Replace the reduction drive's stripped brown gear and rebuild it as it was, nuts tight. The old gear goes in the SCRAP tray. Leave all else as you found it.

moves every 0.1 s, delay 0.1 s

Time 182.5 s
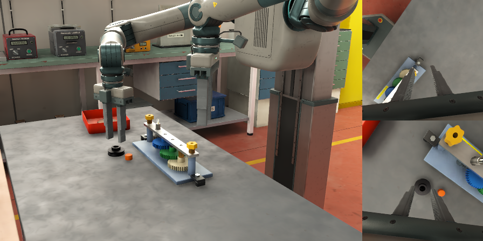C518 R447613542500600500582500443043e443538627 L514579485500600500475500403043e578485435

R500501501
R500500501499499500500
hold
hold
hold
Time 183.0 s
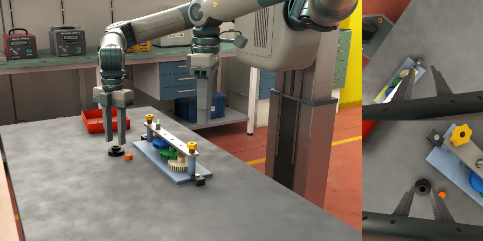C518 R447615542500600500584500446043e443539627 L514579485500600500475500403043e578485435

R501506501
R501512502
R501516502
R500514501
R500509501
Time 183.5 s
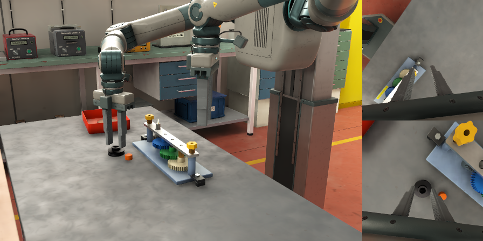C518 R447618543500600500584500446043e444540627 L514579485500600500475500403043e578485435

hold
hold
hold
hold
R501499501500500500460
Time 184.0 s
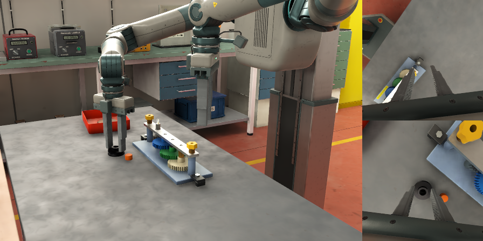C518 R447621542500600500584500446043e444542627 L514579485500600500475500403043e578485435

R501499501500500500460
R501499501500500500472
hold
R501495501500498500500
R501487501500494500500
R501476501500488500500
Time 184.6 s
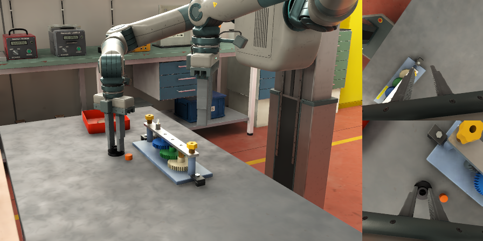C518 R447620543500600500585500447028e444542627 L514579485500600500475500403043e578485435

R503467502500483500500
R507462502500480500500
R511462503500478500500
R516464503500478500500
R520467504500477500500
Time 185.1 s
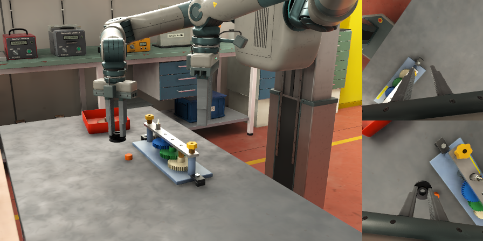C518 R449607543500600500595500470028e442535628 L514579485500600500475500403043e578485435

R524469504500477500500e497481496
R528472505501477500500e497481497
R532474506500478500500
R535476507500478500500
R536477507500478500500
